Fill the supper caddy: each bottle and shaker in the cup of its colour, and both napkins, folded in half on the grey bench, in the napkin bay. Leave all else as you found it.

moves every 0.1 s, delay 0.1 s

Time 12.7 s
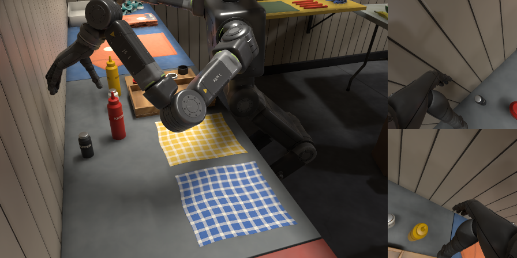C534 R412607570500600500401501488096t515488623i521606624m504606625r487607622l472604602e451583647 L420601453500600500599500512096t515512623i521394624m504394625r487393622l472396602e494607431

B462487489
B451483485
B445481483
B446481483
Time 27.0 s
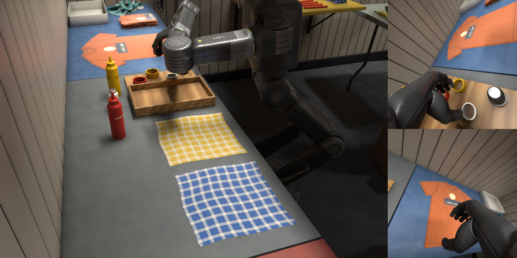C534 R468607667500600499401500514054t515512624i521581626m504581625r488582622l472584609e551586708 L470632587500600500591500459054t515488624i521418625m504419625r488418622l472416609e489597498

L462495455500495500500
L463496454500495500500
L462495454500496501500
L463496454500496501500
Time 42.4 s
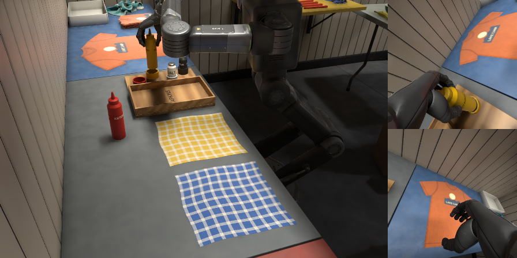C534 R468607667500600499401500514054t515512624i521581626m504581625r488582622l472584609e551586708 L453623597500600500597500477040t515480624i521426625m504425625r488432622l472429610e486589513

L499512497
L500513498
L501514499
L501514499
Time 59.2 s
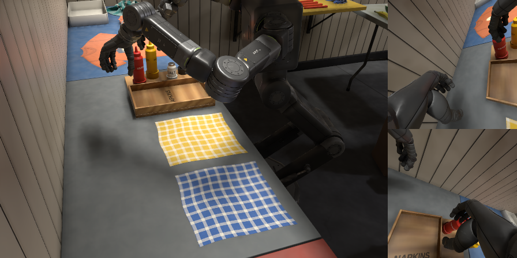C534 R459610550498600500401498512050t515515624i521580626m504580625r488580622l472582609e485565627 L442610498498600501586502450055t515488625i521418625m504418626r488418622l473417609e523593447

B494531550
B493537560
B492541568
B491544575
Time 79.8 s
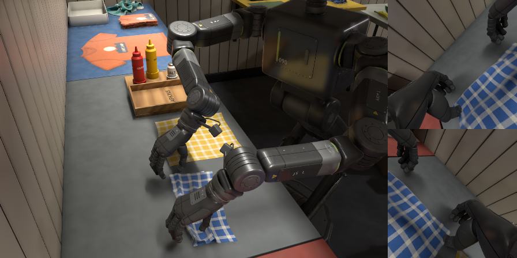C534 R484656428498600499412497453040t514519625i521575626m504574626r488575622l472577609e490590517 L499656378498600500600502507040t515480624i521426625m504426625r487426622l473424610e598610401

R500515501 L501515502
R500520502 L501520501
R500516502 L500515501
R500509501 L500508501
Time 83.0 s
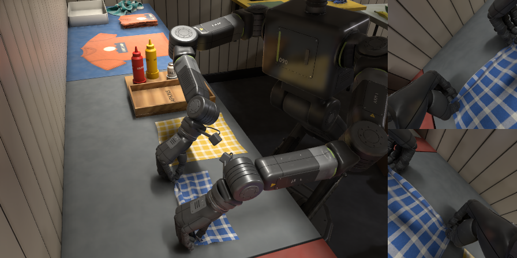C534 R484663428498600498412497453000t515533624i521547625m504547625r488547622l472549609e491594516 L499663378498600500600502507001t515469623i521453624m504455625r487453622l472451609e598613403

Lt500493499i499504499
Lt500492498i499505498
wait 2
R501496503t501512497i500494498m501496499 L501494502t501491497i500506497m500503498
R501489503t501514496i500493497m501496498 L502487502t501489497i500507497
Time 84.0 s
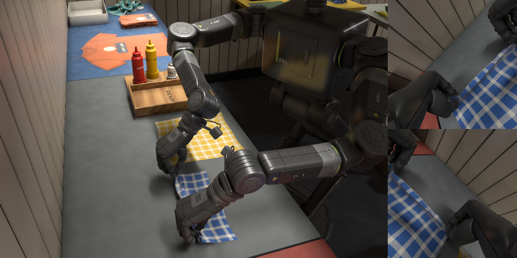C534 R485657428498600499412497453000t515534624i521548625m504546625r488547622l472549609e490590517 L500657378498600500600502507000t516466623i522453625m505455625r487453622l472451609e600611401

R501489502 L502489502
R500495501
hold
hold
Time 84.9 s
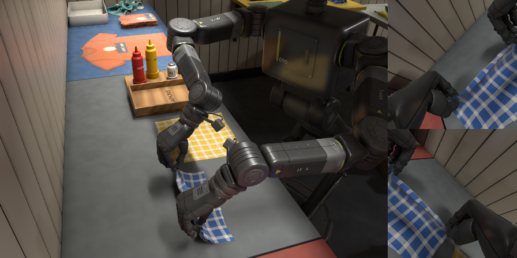C534 R486654429498600499412497453001t515535624i521550626m504552625r487553622l471555610e490589517 L500655379498600500600502507000t516466623i522453625m505455625r487453622l472451609e600610401

R498506501t500485501i500521499m501513500r501514499 L499518501
Rt500493500m500511499r501508499l501508499 L499516501
R501499501i500504499r500506499l501505499 L499509501
Rr500504500 L500503501
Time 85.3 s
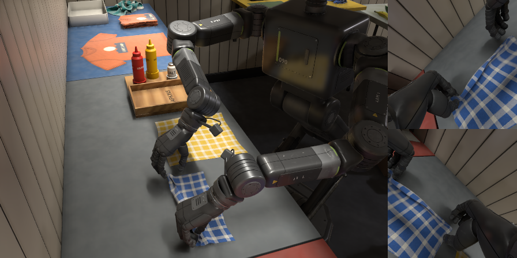C534 R485656428498600499412497453037t515520625i521573626m504570626r488571622l472573610e490590517 L500662378498600500600502507000t516466623i522453625m505455625r487453622l472451609e599612402

Rm500501500
L501501502
hold
hold
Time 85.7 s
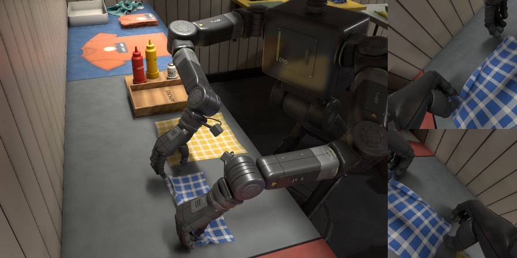C534 R485656428498600499412497453040t515519624i521574625m504574625r488575622l472576609e490590517 L499663378498600500600502507000t516466623i522453625m505455625r487453622l472451609e599613402

hold
R497502499
R493507497
R493513497
R494515498
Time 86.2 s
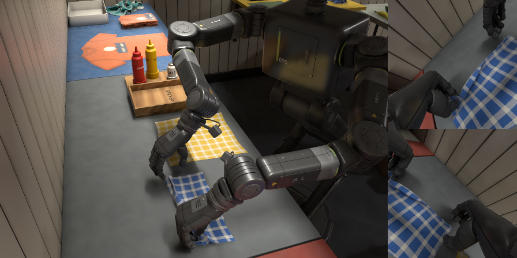C534 R484657428498600499412497453040t515519624i521574625m504574625r488575622l472576609e491591516 L500663378498600500600502507000t516466623i522453625m505455625r487453622l472451609e599613402

R497515499
R498511500
R500506501
hold
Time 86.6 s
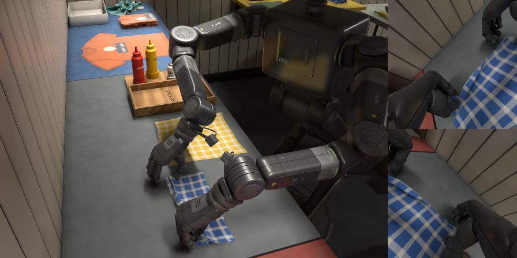C534 R482663426498600499412497453040t515519624i521574625m504574625r488575622l472576609e492594515 L500663378498600500600502507000t516466623i522453625m505455625r487453622l472451609e599613402

hold
hold
Rt500505500i500495500m500495500r500495500l500494500
hold
Ri500495500m500495500r500495500l500494500
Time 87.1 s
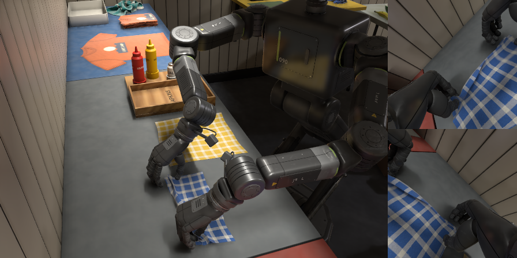C534 R482663426498600499412498453039t515519624i521573625m504573625r488574622l472575609e492594515 L500663378498600500600502507000t516466623i522453625m505455625r487453622l472451609e599613402

Rt500505500i500495500m500495500r500495500l500495500
Ri500495500m500495500r500495500l500495500
Rt501505500i500495500m500495500r500495500l500495500
Rt501506500i500495500m500495500r500495500l500495500
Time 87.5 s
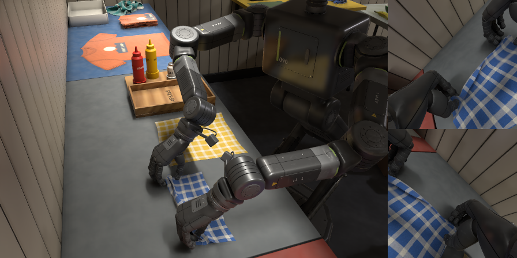C534 R482663426498600499412498453030t514521625i521566625m504566625r488566622l472567609e492594515 L500663378498600500600502507000t516466623i522453625m505455625r487453622l472451609e599613402

Rt501501500i500495500m500495500r500495500l500495500
Ri500495500m500495500r500495500l501495500
Ri500495500m500495500r500495500l501495500
Ri500495500m500495500r500494500l500495500
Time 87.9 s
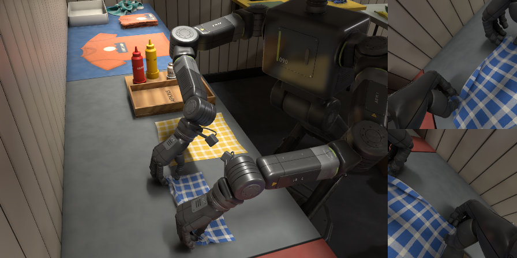C534 R482663426498600499412498453024t515521625i521560625m504560625r488560622l472561609e492594515 L500663378498600500600502507000t516466623i522453625m505455625r487453622l472451609e598613402

Ri500495500m500495500r500494500l500495500
Ri500494500m500495500r500494500l500495500
Ri500494500m500495500r500494500l500495500
Ri500494499m500495500r500494500l500495500
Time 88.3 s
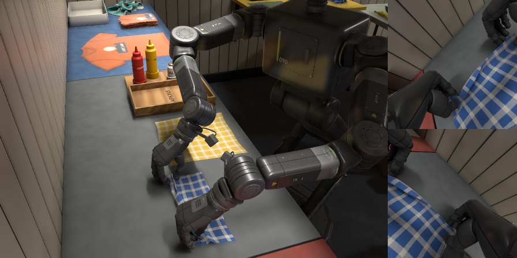C534 R482663426498600499412498453018t515521625i521554626m504554625r488553622l472555609e492594515 L500663378498600500600502507000t516466623i522453625m505455625r487453622l472451609e599613402

Ri500494499m500495500l500496500
Rt501508499i500497499m500499499
Rt501513498i499496499m500499499
Rt501518497i499495498m500497499
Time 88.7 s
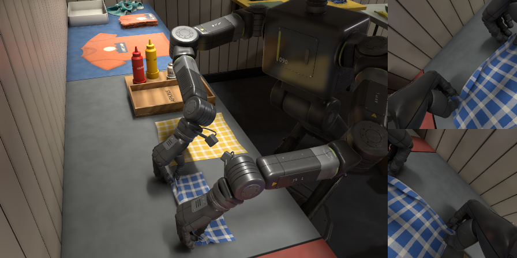C534 R482663426498600499412498453011t515521625i521547625m504548625r487547622l472550609e492594515 L500663378498600500600502507000t516466623i522453625m505455625r487453622l472451609e599613402

hold
hold
Rt501508498i500495498m500497499
hold
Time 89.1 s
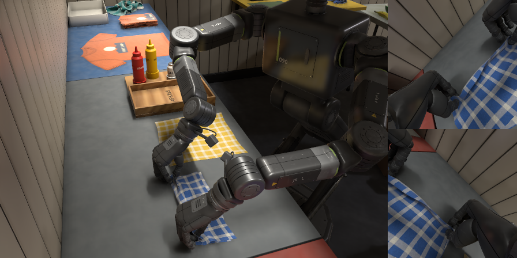C534 R482663426498600499412498453000t515533623i521546624m503546625r488547622l472549609e492594515 L500663378498600500600502507000t516466623i522453625m505455625r487453622l472451609e599613402

Rt501509498
hold
R500500502t501511498i499494498m501497499 L500498501
R501495502500499500500t501513497i499493497m501496498 L501493501500499500500
R502488502500498500500 L502487502500498500500
R503479502500497500500t501513496i498493497 L503480502500497500500
R503473503500496500500 L503476503500497501500
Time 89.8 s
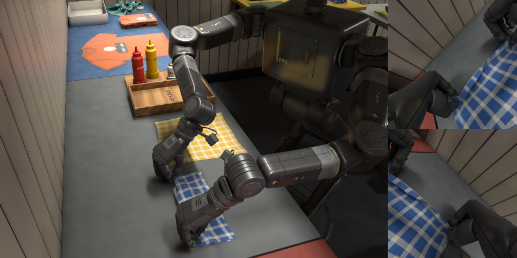C534 R482662427498600499412498452000t515534624i522546624m504546625r488547622l472549609e491593516 L500661378498600500600502509000t516466623i522453625m505455625r487453622l472451609e599612402

R503474503500496500500 L503477502500497501500
R502480502 L503481502500497500500
R501488501500499500500 L501489502
hold
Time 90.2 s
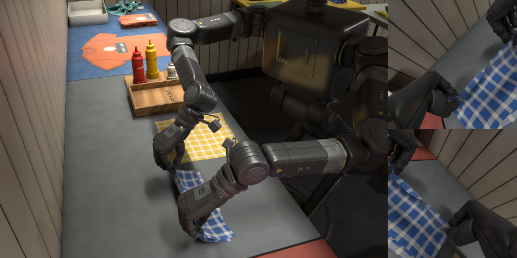C534 R484652427498600499415498448000t515534624i521546624m504546625r488547622l472549609e490587518 L501652379497600500599503513000t516466623i522453625m505455625r487453622l472451609e602609400

hold
hold
hold
R505491503 L505490503
R510481505 L510481504e510491494
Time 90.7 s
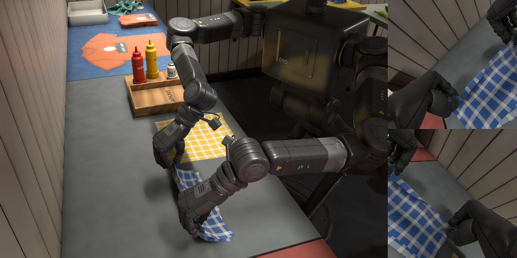C534 R484652427498600499415498448000t515534624i521546624m504546625r488547622l472549609e490587518 L501652379498600500599502513000t516466623i522453625m505455625r487453622l472451609e601609400

R518468506 L517468506e518486491
R523461508 L523461508e521484490
R526456509 L525456509e522484491
R528457511500502500500 L524456510500502500500e519484492
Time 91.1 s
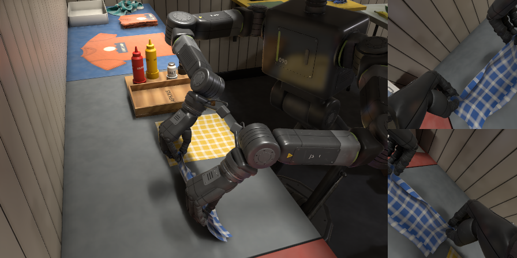C534 R489641429498600499415497448000t515534624i521546624m504546625r488547622l472549609e490581519 L507642380497600500599503513000t516466623i522453625m505455625r487453622l472451609e608604397

R530464515500507500500 L517463513500508500500
R533472519500513500500 L511472515500513499500
R533481522500517500500 L503481516500517499500
R532489523500519500500e510494487 L498488517500519500500
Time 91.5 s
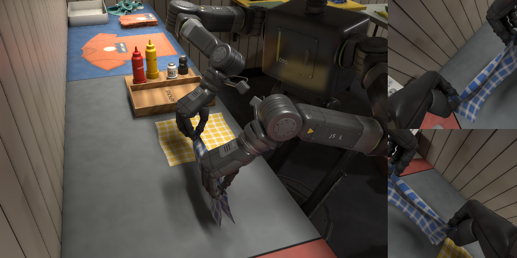C534 R501627434497600498411497455000t515534624i521546624m504546625r488547622l472549609e491572518 L514627385497600499600503504000t516466623i522453625m505455625r487453622l472451609e614599394

R532493522501521499500e512494485 L495492519500521500500
R532494521501521499500e516485484 L495493520500521500500
R531493519500521500500e521474484 L495493521500520500500e491499504
R531494519500520500500e525470484 L496493523500520500500e484499504
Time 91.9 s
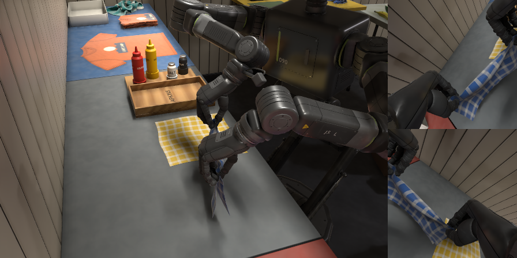C534 R514624442498600499402498481000t515534624i521546624m504546625r488547622l472549609e496568513 L513624391497600500597503477000t516465623i522453625m505455625r487453622l472451609e610598395

R531493517501521500500e526474484 L496493524500521499500e482499505
R531493516501521499500e523484484 L495493525500521499500e481498506
R530493515500521499500 L495493526500520500500
R530493514500520500500 L496492528501520500500
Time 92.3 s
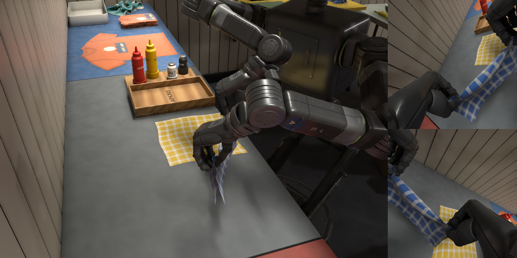C534 R527621450498600500401498512000t515534624i521546624m504546625r488547622l472549609e507558506 L511621401498600501586502448000t516465623i522453625m505455625r487453622l472451609e602597397

R529494512500520500500 L497493529501520500500
R528493511500520500500 L498493529500520500500
R527493510500521500500e522492487 L498493530500520500500
R527493509500520500500e523487490 L499493531500520500500
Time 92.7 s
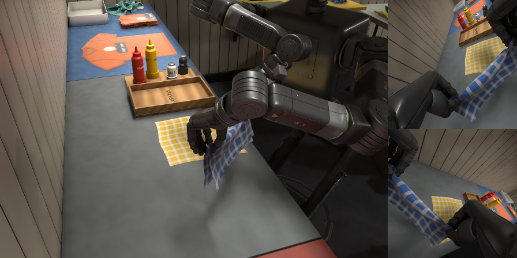C534 R537619454497600500407497536000t515534624i521546624m504546625r488547622l472549609e512558501 L510619411498600502571503429000t516465623i522453625m505455625r487453622l472451609e597597399

R524494508500518499500e521489491 L500494529500518500500
R520495507501515499500e515495493 L500495525500515500500
R511497505500509499500e509497496 L499496516500509500500
R504498502500504500500e504499498
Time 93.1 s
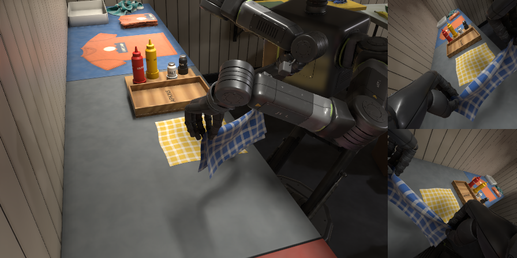C534 R547617456498600501418497558000t515534624i521547624m504546625r488547622l472549609e520554498 L509617422498600502551503414000t516465623i522453625m505455625r487453622l472451609e591596402

hold
hold
hold
hold
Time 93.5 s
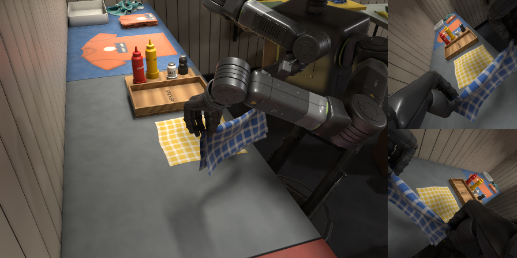C534 R548617457498600502421497561000t515534624i521547624m504546625r488547622l472549609e521553497 L509617423498600503548503412000t516465623i522453625m505455625r487453622l472451609e590596403

R500499502 B500497497
B498489488
B496476474
B494462460
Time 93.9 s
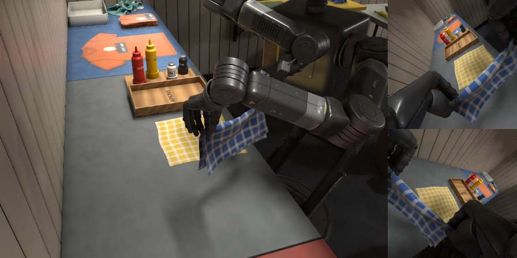C534 R547617458498600502421497562000t515534624i521547624m504545625r488547622l472549609e520553500 L507617425498600503547503412000t516465623i522453625m505455625r487453622l472451609e587596404

B492450448
B490442439
B489438434
B488437432
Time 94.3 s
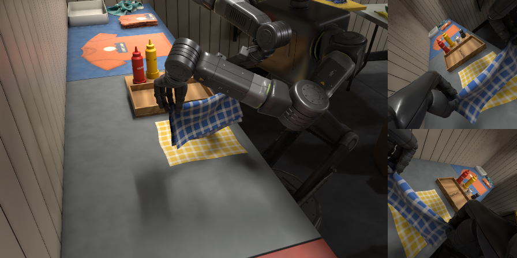C534 R528617485498600502431498572000t516534624i521547624m504545625r488547622l472549609e507553530 L484617458499600503534503406000t516465623i522453625m505455625r487453622l472451609e561596425

L504499498500500500500 B488439434
B489445441
B492453450
L501499498 B494464461
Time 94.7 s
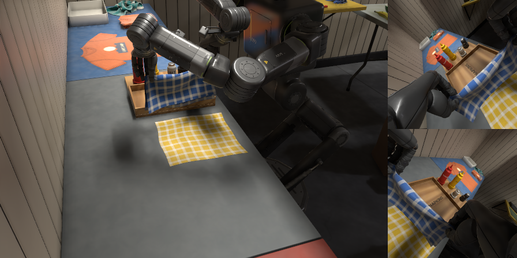C534 R511616523499600502446498584000t516534624i521547624m504545625r488547622l472549609e500553570 L463617505500600503516503401000t516465623i522453625m505455625r487453622l472451609e532596457

B496477475
B498490489
hold
hold
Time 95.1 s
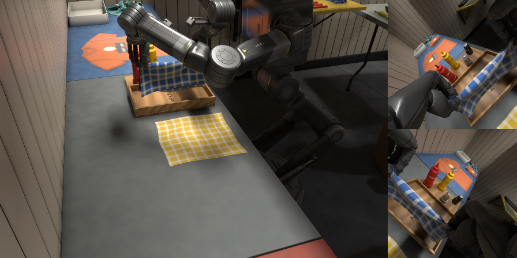C534 R506617541499600502453498588000t516534624i521547624m504545625r488547622l472549609e499553588 L456617526500600502507502400000t516465623i522453625m505455625r487453622l472451609e522596473

hold
hold
hold
hold
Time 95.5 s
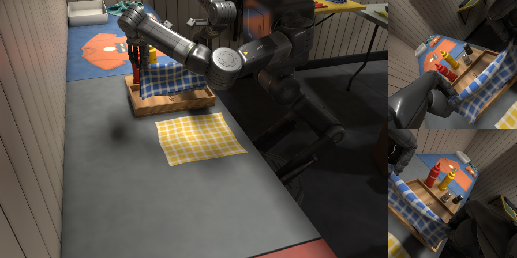C534 R506617539499600503453497588000t516534624i521547624m504545625r488547622l472549609e498553587 L457617524500600503508503400000t516465623i522453625m505455625r487453622l472451609e522596473

hold
hold
hold
hold
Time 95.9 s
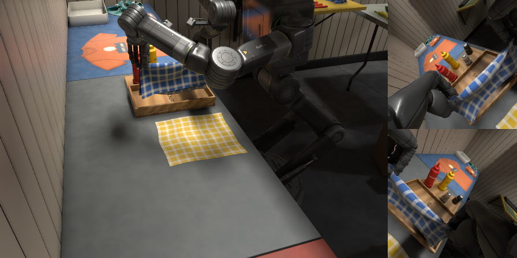C534 R506617539499600502453497588000t516534624i521547624m504545625r488547622l472549609e498553588 L457617524500600503508503400000t516465623i522453625m505455625r487453622l472451609e522596473

hold
hold
hold
hold
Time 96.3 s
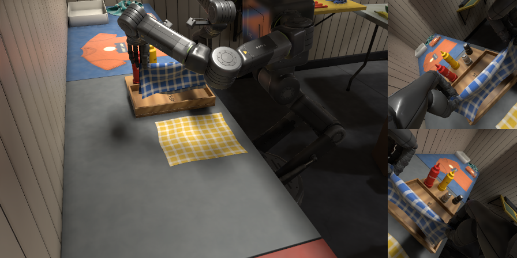C534 R506617539499600502453497588000t516534624i521547624m504545625r488547622l472549609e498553588 L457617525500600503508503400000t516465623i522453625m505455625r487453622l472451609e522596473

hold
hold
hold
hold
